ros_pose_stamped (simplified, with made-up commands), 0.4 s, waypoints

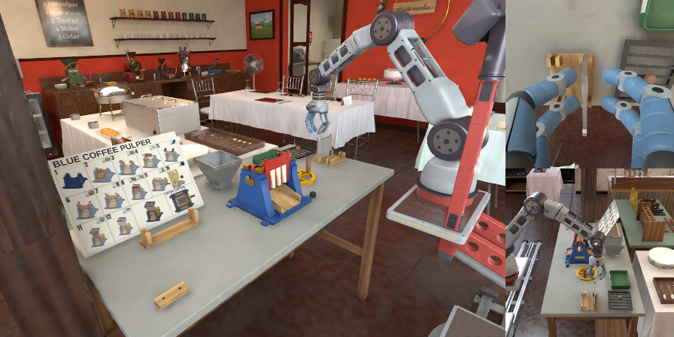R 894 -136 165, 0 0 -100, 100 3 0, 26, tips 19 -21 147, 18 21 147, -18 21 146, -18 -21 146. Base. Camera 108 1061 550, 67 -64 -38, -70 -71 -3
pose: {position: {x: 0.8940, y: -0.1364, z: 0.1651}, orientation: {x: -0.696, y: -0.718, z: 0.000, w: 0.001}}
gripper: {position: 0.0264}
thumb: {thumb_x: 0.0187, thumb_y: -0.0210, thumb_z: 0.1466}
index: {index_x: 0.0184, index_y: 0.0214, index_z: 0.1469}
middle: {middle_x: -0.0184, middle_y: 0.0211, middle_z: 0.1463}
ring: {ring_x: -0.0184, ring_y: -0.0206, ring_z: 0.1464}
base: {forward: 0.0000, left: 0.0000, turn_left: 0.000}

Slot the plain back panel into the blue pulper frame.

pose: {position: {x: 0.8871, y: -0.1798, z: 0.1493}, orientation: {x: -0.703, y: -0.712, z: -0.002, w: 0.000}}
gripper: {position: 0.0261}
thumb: {thumb_x: 0.0187, thumb_y: -0.0211, thumb_z: 0.1464}
index: {index_x: 0.0184, index_y: 0.0210, index_z: 0.1465}
middle: {middle_x: -0.0184, middle_y: 0.0212, middle_z: 0.1461}
ring: {ring_x: -0.0184, ring_y: -0.0202, ring_z: 0.1460}
base: {forward: 0.0000, left: 0.0003, turn_left: 0.000}
